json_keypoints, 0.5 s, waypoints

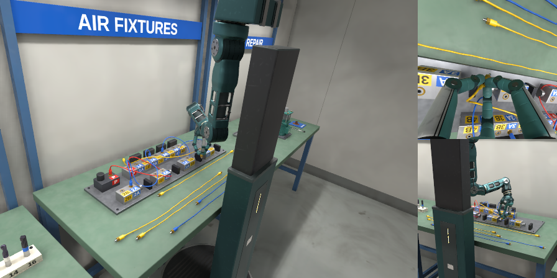R 246 -151 80, -20 20 -96, 27 95 14, 4, tips 0 -14 152, 3 2 147, -12 7 152. Base. Camera -463 875 730, 50 -76 -41, -80 -59 12
{"arm": {"points": [270.6, -175.0, 194.8, 243.3, -162.6, 78.0, 249.7, -139.8, 81.3], "thumb": [0.0, -14.0, 151.8], "index": [3.1, 1.8, 146.9], "middle": [-11.5, 6.6, 151.6]}, "base": [0.0, 0.0, 0.000]}

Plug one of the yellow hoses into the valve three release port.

{"arm": {"points": [271.5, -176.7, 183.9, 245.4, -163.1, 67.1, 250.7, -144.0, 69.9], "thumb": [0.0, -10.5, 150.8], "index": [7.6, 4.8, 149.9], "middle": [-10.1, 3.2, 150.5]}}
